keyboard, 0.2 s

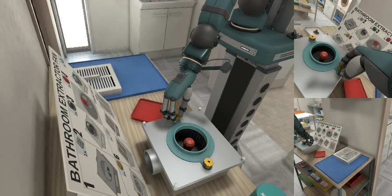R 111 395 398, 10 98 -15, -80 -1 -60, 13, tips 14 32 124, 21 61 125, 4 60 124. Base. Camera 496, 3 64 77, 100 -5 0

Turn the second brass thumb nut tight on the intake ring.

> a1 w2 k12 e19 l10 x13
